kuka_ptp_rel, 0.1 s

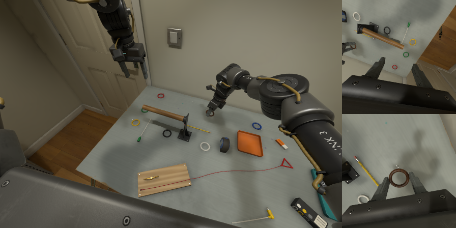R joints 88 -1 -122 38 -60 28 -103, 680 -114 71, 3 14 -99, 87 -49 -5, 54. L joints 134 30 -125 100 -68 31 157, 545 258 362, 9 -6 -99, -1 100 -6, 73. Torso joints 759. Camera 126 17 651, 63 14 -76, 22 -98 0

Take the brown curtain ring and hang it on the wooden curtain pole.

R: PTP_REL {A1 0.00, A2 0.65, A3 3.90, A4 0.87, A5 -0.66, A6 -1.24, A7 4.85}
R: GRIP(47.8)
L: PTP_REL {A1 -0.81, A2 1.46, A3 0.65, A4 1.43, A5 1.44, A6 -2.51, A7 1.14}
L: GRIP(40.0)
